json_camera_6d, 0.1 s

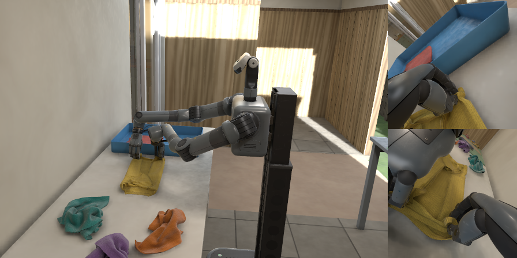R -338 164 2037, -3 95 30, -14 29 -95, 0, tips 17 45 120, 25 60 125, 6 59 124, -13 54 121. L -199 175 2026, -3 95 30, -4 30 -95, 0, tips 18 -45 120, 25 -60 125, 6 -59 125, -13 -53 121. Base. Camera 1605, 3 -95 -30
{"right": {"position": [-0.338, 0.164, 2.037], "rotation": [0.990, 0.071, -0.123, -0.138, 0.288, -0.948], "gripper": 0.000, "thumb": [0.017, 0.045, 0.120], "index": [0.025, 0.060, 0.125], "middle": [0.006, 0.059, 0.124], "ring": [-0.013, 0.054, 0.121]}, "left": {"position": [-0.199, 0.175, 2.026], "rotation": [0.999, 0.037, -0.026, -0.036, 0.299, -0.954], "gripper": 0.000, "thumb": [0.018, -0.045, 0.120], "index": [0.025, -0.060, 0.125], "middle": [0.006, -0.059, 0.125], "ring": [-0.013, -0.053, 0.121]}, "base": [0.000, 0.000, 0.000]}

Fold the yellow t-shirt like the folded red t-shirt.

{"right": {"position": [-0.337, 0.153, 2.031], "rotation": [0.990, 0.071, -0.122, -0.138, 0.289, -0.947], "gripper": 0.000, "thumb": [0.021, 0.067, 0.109], "index": [0.023, 0.041, 0.116], "middle": [0.006, 0.049, 0.120], "ring": [-0.013, 0.054, 0.121]}, "left": {"position": [-0.199, 0.164, 2.019], "rotation": [0.999, 0.037, -0.025, -0.035, 0.297, -0.954], "gripper": 0.000, "thumb": [0.021, -0.068, 0.108], "index": [0.023, -0.040, 0.117], "middle": [0.006, -0.048, 0.120], "ring": [-0.013, -0.052, 0.121]}, "base": [0.000, 0.000, 0.000]}
